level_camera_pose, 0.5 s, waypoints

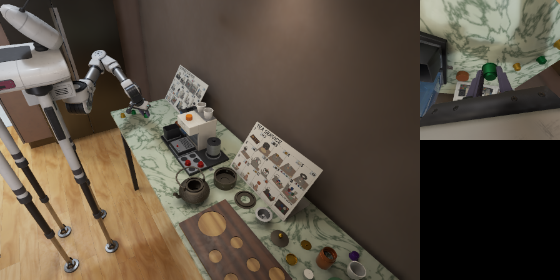R -377 826 1290, 15 91 38, -94 0 35, 29. Base. Camera 964, 3 62 78, 100 -4 0
R406707572515591538406500535029 B500500500

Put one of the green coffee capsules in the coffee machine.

R427705529511591539404500527023
